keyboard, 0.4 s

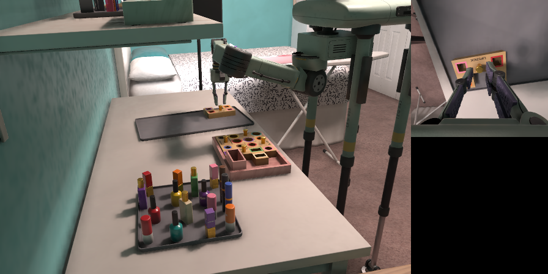R 50 465 1515, 0 100 -1, -99 0 -10, 26. Base. Camera 1344, -2 39 92, 100 4 0

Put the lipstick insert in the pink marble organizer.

> f13
